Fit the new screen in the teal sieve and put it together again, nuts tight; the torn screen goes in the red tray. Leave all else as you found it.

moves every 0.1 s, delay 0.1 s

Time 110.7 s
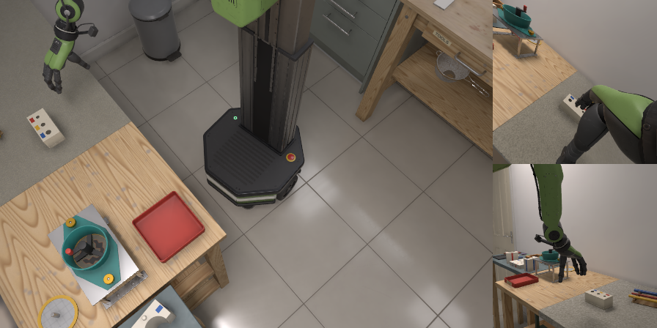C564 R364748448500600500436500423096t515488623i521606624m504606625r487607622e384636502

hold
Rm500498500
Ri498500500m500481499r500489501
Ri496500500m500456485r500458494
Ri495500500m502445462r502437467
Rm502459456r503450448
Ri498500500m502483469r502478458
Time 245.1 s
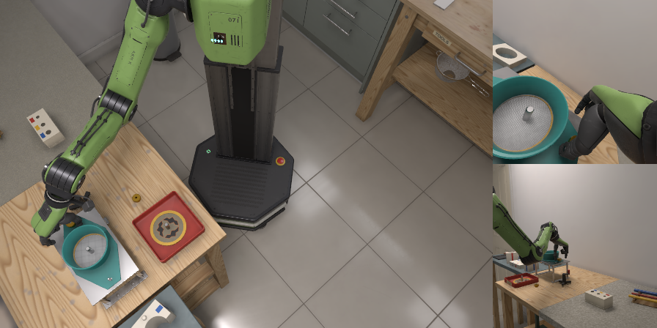C564 R379756325500600500425500434043t518506624i515584625m506544574r490540566e410733411

R487499525500510500500t497502500
R471500517500514500500
R473501504500510500500
R490500493500502500500t499500500
R505499491500496500500
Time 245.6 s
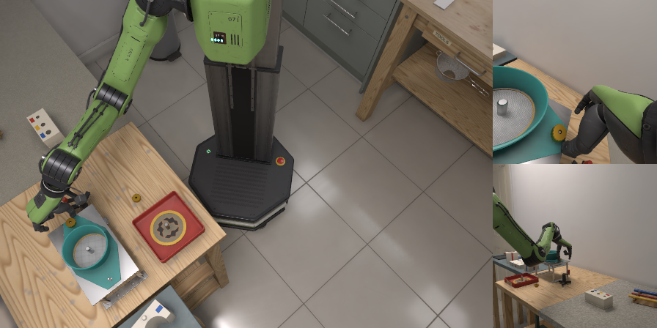C564 R371756334500600500416500446040t516509625i515584625m506544574r490540566e405732416

R511499492500495500500
R511499493500495500500t504500500
R509499491500495500500t505501500
R507500488500495500500t506502500
R505500487500495500500t507504500
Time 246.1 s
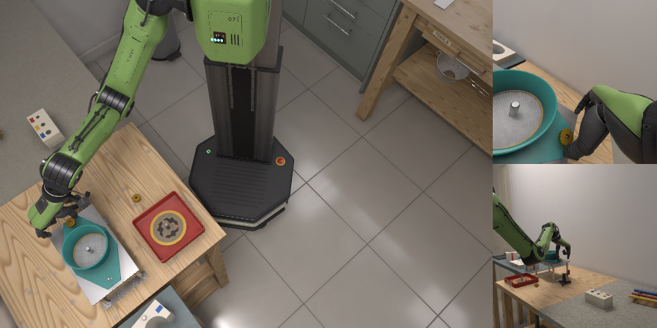C564 R375756330500600500420500440043t511506624i515584625m506544574r490540566e407732413

R508499489499495500500t508507501
R512499493499495500500t506510501
R510500505500498500500t503509500
R502501521500504500500t498501500
R487500525500511500500t497498500
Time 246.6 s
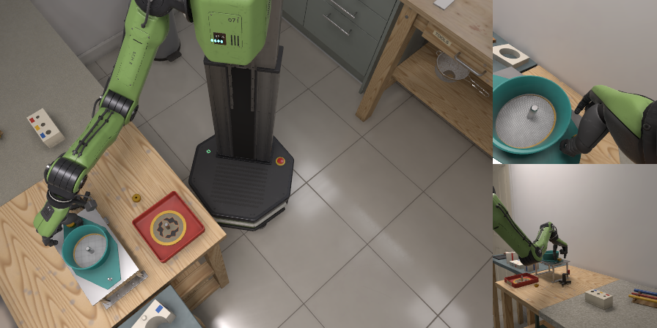C564 R380756326500600500425500434037t519512624i515584625m506544574r490540566e410733412

R472500517500514500500t497497500
R473500504500510500500t498498500
R490500494500502500500
R505500491500496500500
R511499492500494500500
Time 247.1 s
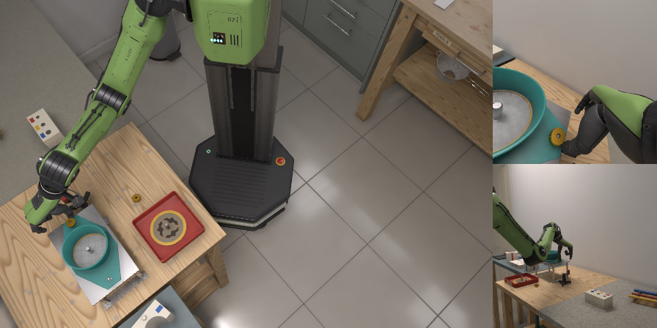C564 R371756332500600500416500446039t515509624i515584625m506544574r490540566e405732415

R511499493500495500500
R509499491500495500500t506499500
R507500489500495500500t507501500
R506500487499495500500t509503500
R508499489499496500500t509506501
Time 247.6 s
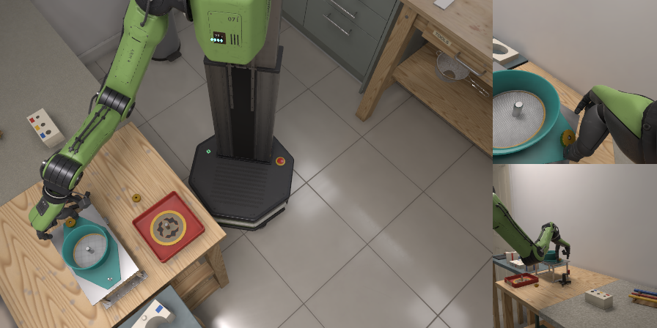C564 R376756329500600501422500438045t510504624i515584625m506544574r490540566e408732413

R512499493500495500500t507509501
R512500506500498500500t502507501
R507500523500503500500t498501500
R502499525500505500500t496499500
R501500514500503500500t496498500
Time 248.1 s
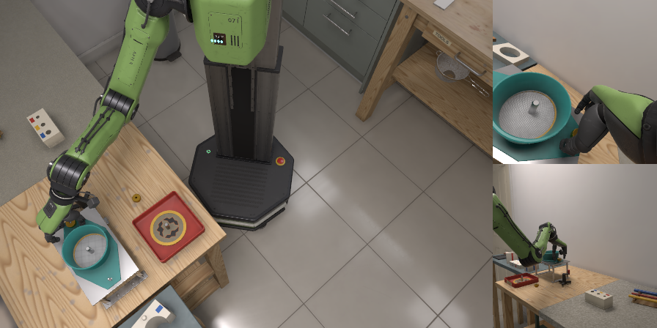C564 R380756330500600500424500435037t519511625i515584625m506544574r490540566e409734414

hold
hold
hold
hold
hold
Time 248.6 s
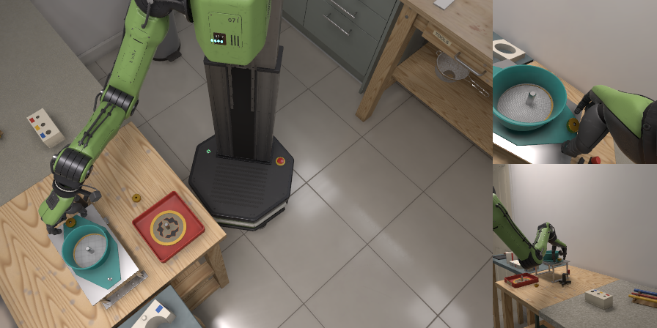C564 R381756333500600500422500437039t515510625i515584625m506544574r490540566e409735417

R500500501
hold
hold
R496499500500502500500
R480499502500508500500
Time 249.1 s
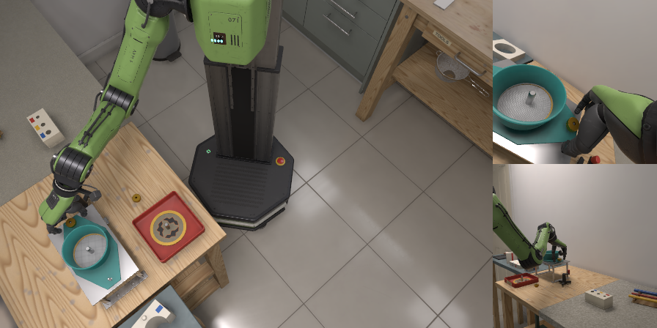C564 R381756333500600500422500437039t515510625i515584625m506544574r490540566e409735417

R466499502500512500500
R475499497
R494499492500500500500
R508499491500495500500
R511499493500494501500
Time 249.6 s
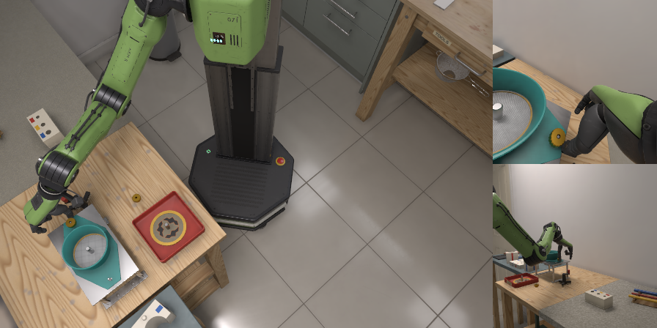C564 R371756332500600500416501446039t515510625i515584625m506544574r490540566e405732415

R511499493499494500500t504499500
R509500491499495500500t506499500
R507500488499496500500t508500500
R506499487500496500500t509503500
R510499489500495500500t510507500
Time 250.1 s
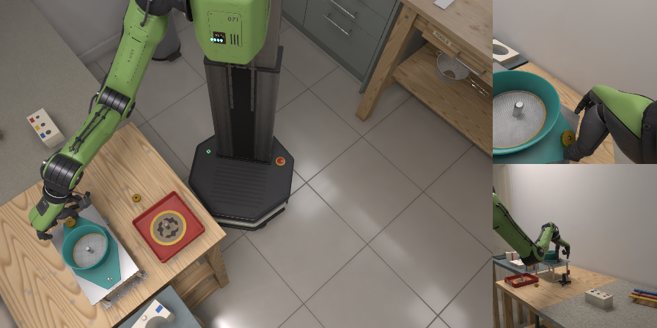C564 R376756329500600500422500438045t510504624i515584625m506544574r490540566e408733413

R513499496500495500500t508510500
R511501513500500500500t502506500
R505500527500505500500t497500500
R501499522500505500500t496498501
R501500509
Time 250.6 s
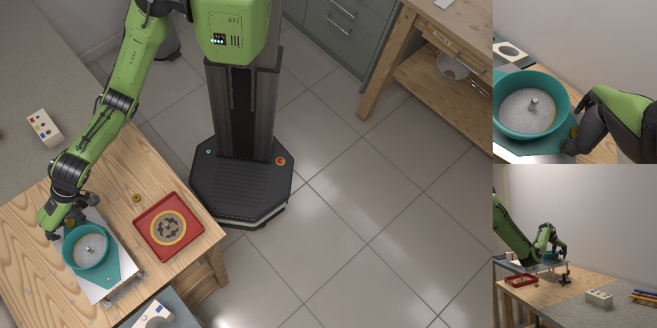C564 R380756331500600500423500436038t519511624i515584625m506544574r490540566e409735416

Rt498499500
Rt499500500
hold
R500499501
R500492501500501500500t500508500i500491500
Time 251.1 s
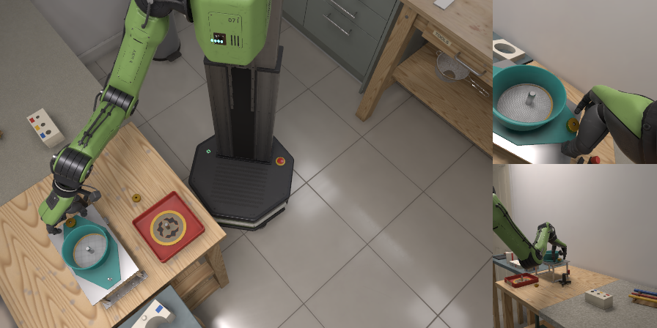C564 R381756333500600500422500437040t515509624i515584625m506544574r490540566e409735417

R501479500500502500500t500502500i500497500
R507470506500502500500t500506500i500494500m500500499r500501499
R518470516i500495500m500500501r500500501
R529480526500498500500i500495500r500500501
R535493531500495500500t500504500i500496500m500500501
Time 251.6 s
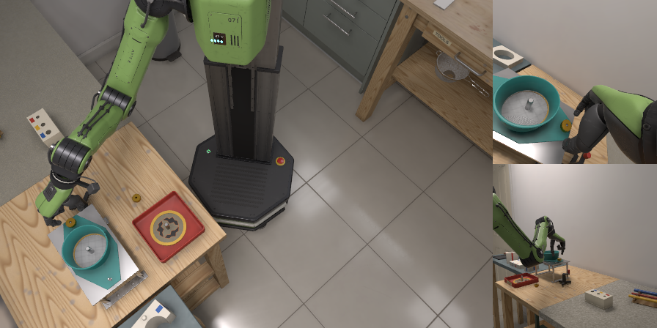C564 R384746336500600500421500439030t515515625i515577625m506544574r490540565e408734416

R537506532500492500500t500504500
R536517531501490500500i500496500m500500499
R534527529501488499500t501507499i501492499m500500497r500500498
R531533526501487499500t500501500i500501500m500499500r501500500
R528536523500487499500m500500501r501500500
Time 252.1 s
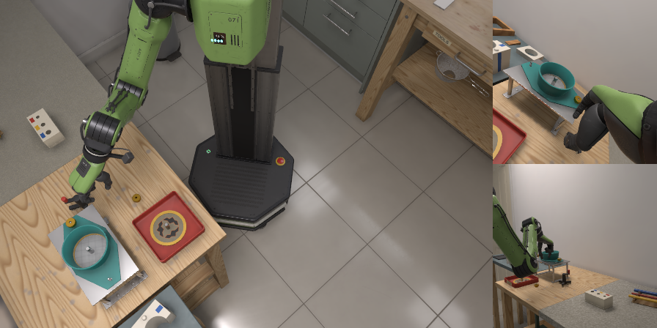C564 R401750352499600500430499428021t515521624i515570625m506544573r490540566e414742432

R526538521500487500500r500500501
R521542517500488500500
R514545511500490500500
R508543505500493500500
R503535502500495500500
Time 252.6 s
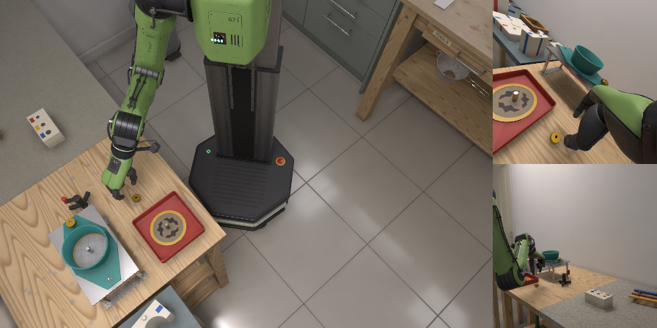C564 R412770362500600500448500415023t515520625i515574625m506544574r490540566e423747453

R501523500
R501510500500499500500
hold
hold
hold
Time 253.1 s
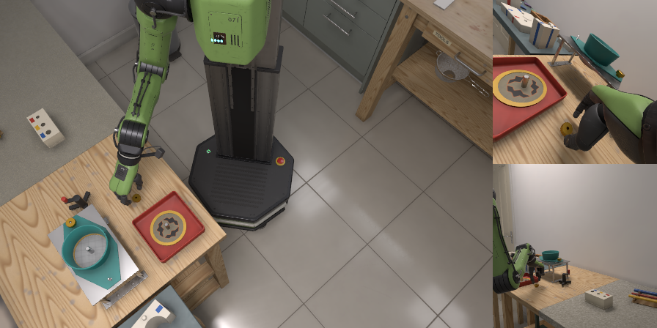C564 R413780363500600500452500412023t515520625i515574625m506544574r490540566e426748457

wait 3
R500500499
hold
R500500499
hold
hold
R500508500500499500500
R500515500
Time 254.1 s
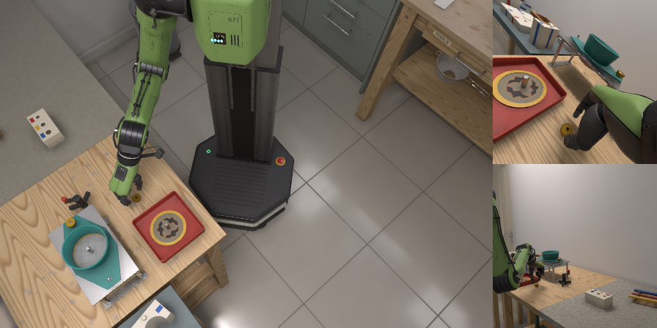C564 R413781362500600500452500412023t515520625i515574625m506544574r490540566e426748456

R500516500500499500500
R500511500500499500500
R500506500
hold
hold
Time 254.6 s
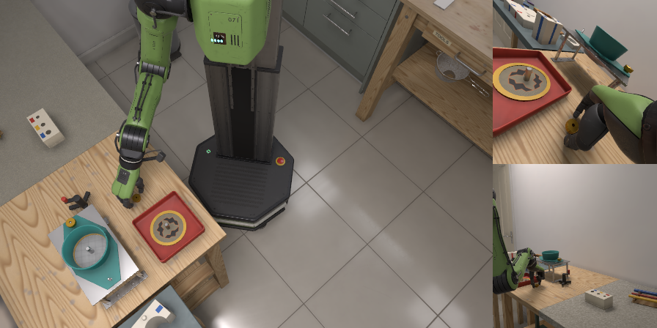C564 R413787362500600500454500411023t515520625i515574625m506544574r490540566e427748457

R500500500t500506500i500496500
Ri500495500
Rt500506500i500495500
Rt500505500i500495500
Rt500505500i500495500
Rt500505500i500495500
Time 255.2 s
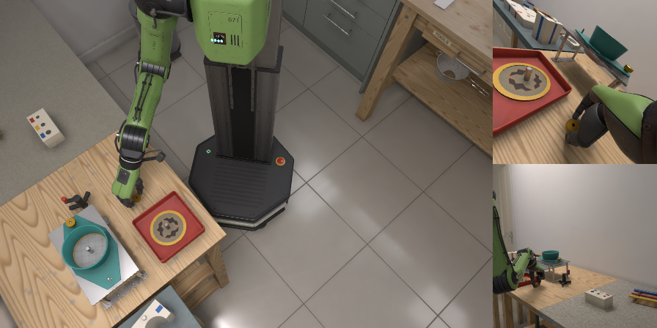C564 R413787362500600500454500411014t515527625i516568625m506544574r490540566e427748457

Rt500502500i500495500
Rt500503499i500496499
Rt501508498i501492498m500500498r500500498
Rt501512496i502489496m500500497r500500497
Rm500500497r500500497
Rt500513497i501488497m500500497r500500497
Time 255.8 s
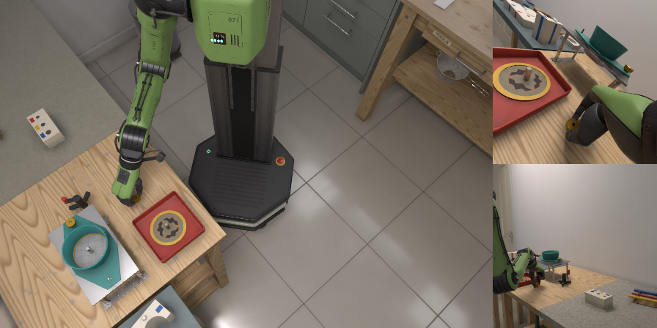C564 R413787362500600500454500411009t515530625i516564625m506544573r490540564e427748457

Rm500500497r500500497
Rt501512497m500500497r500500497
hold
R500498500m500500497r500501497
R500486500500501500500
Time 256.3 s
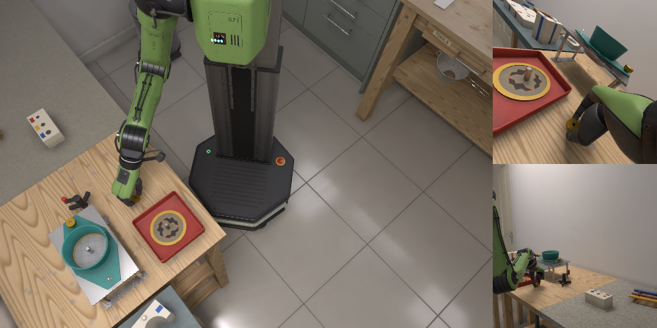C564 R413787362500600500454500411009t515530625i515564626m507544568r490540560e427748457

R500472499500503500500
R500458496500504500500m500500497r500501498
R500452491500505500500
R500452481
R500455471m500501499r500501499
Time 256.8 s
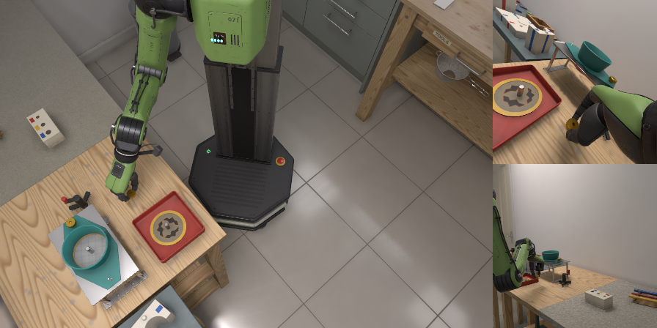C564 R413771361500600500449500414009t515530625i515564626m507544564r490542557e424748452

R500458464
R499461461501498500500
R499462461500497500500
R499462460500496500500
R499464459500496500500
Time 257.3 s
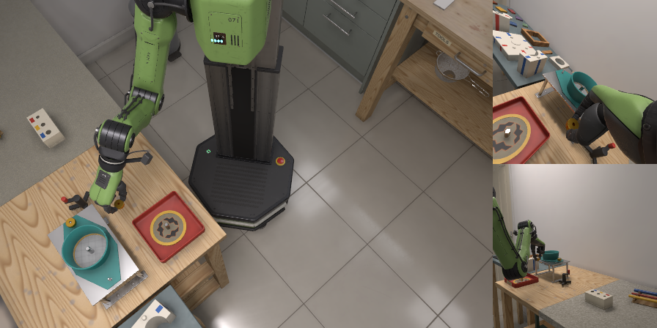C564 R413750343500600500450500413009t515530625i515564626m507545563r490543556e425744423

R499469456500495500500
R499479451499494500500
R499489447499493500500
R498496446500493500500
R498501447499493500500
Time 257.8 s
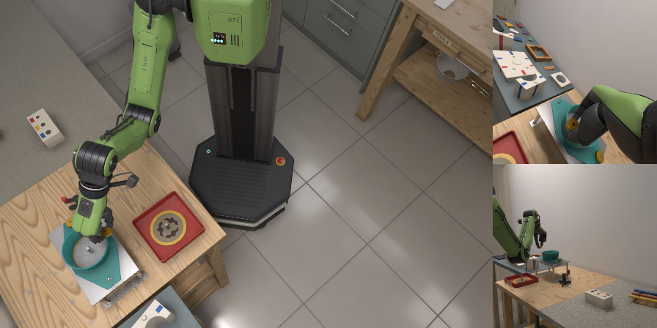C564 R412736319500600501459501409009t515530625i515564626m507545563r490543556e427732398

R499511451499494500500
R499523459499495500500
R499530476
R499531491
R500524500
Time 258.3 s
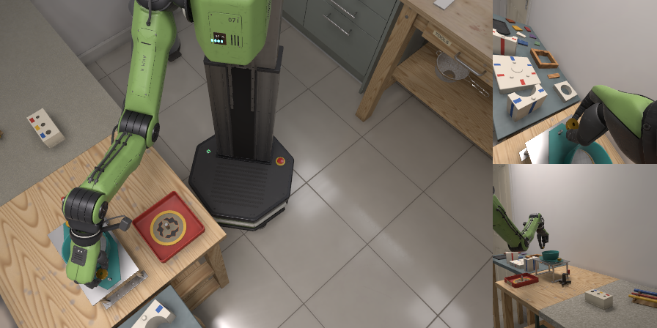C564 R412743296500600501467501406009t515531625i515564626m507545563r490543556e430722386

R500514501
R500506500
hold
hold
hold
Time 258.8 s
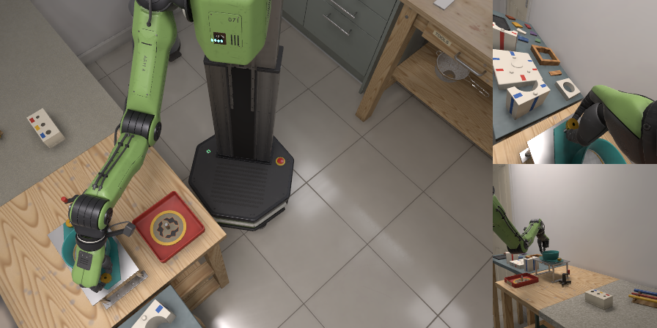C564 R411751296500600500467501406009t515531625i515564626m507545563r490543556e430724388

R500500501
R500502501
R500504500
R500504500
R500504500
R501504500
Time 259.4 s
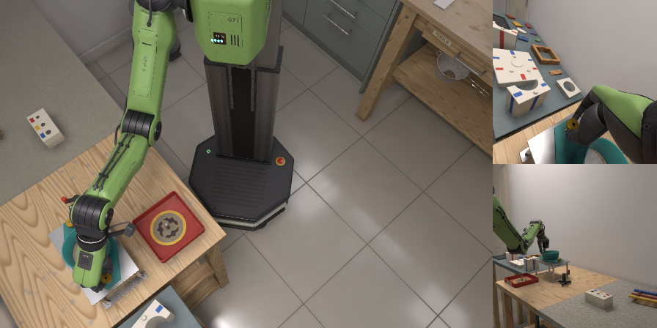C564 R411752296500600500467500406009t515531625i515564626m507545563r490543556e430725388

R501505500
R500505500
R500504500
R500502500
hold
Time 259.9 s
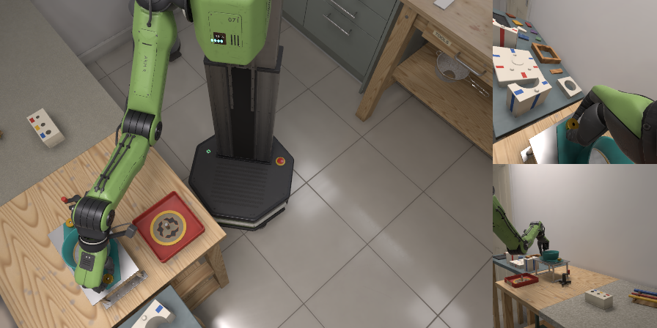C564 R411754296500600500467500406009t515530625i515564626m507545563r490543556e430725389

hold
Rt500506498i501494498
Rt499500500i500499500
Rt500499500i500502500
Rt500498500i500503500
Rt500497500i500504500
Rt500492500i500507500m500500502r500499502
Rt500485500i500514500m500499507r500499505
